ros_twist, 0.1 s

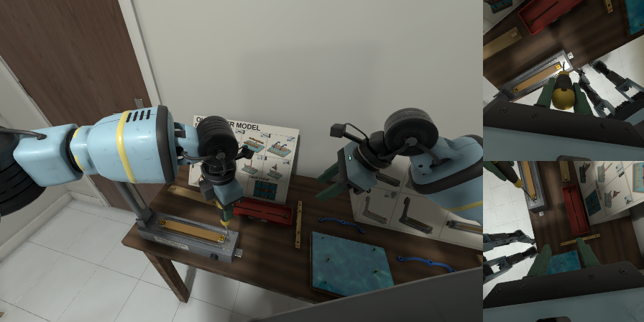R 391 -275 271, 22 41 -88, 88 -47 1, 50. L 399 -24 232, -1 -1 -100, -93 -37 1, 33. Base. Head -10 41. Camera 108 -15 642, 74 -14 -66, -18 -98 0

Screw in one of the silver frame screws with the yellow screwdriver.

right_twist: {linear: {x: 0.000, y: 0.000, z: 0.000}, angular: {x: 0.00, y: 0.00, z: 0.00}}
right_gripper: {position: 0.060}
left_twist: {linear: {x: -0.009, y: -0.006, z: 0.002}, angular: {x: 0.05, y: 0.01, z: 2.00}}
left_gripper: {position: 0.000}
cmd_vel: {linear: {x: 0.000, y: 0.000}, angular: {z: 0.00}}
head: {pan: 0.00, tilt: 0.00}
